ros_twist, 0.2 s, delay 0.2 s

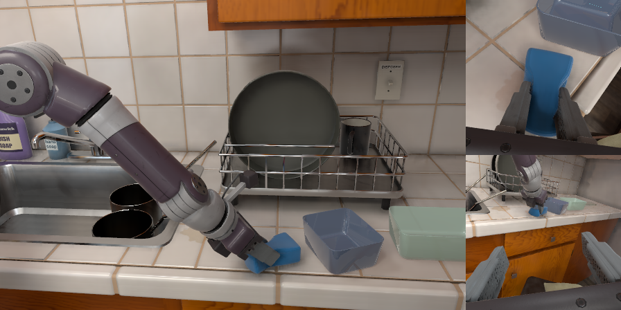R 332 -21 108, 58 81 -7, 77 -53 35, 94. L 585 364 28, 55 42 -72, 55 -84 -7, 33. Camera 613 -252 472, -12 92 -37, 99 12 -3

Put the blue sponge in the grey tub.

right_twist: {linear: {x: 0.000, y: 0.000, z: 0.000}, angular: {x: 0.00, y: 0.00, z: 0.00}}
right_gripper: {position: 0.094}
left_twist: {linear: {x: -0.045, y: 0.072, z: -0.002}, angular: {x: -0.01, y: 0.00, z: -0.11}}
left_gripper: {position: 0.030}
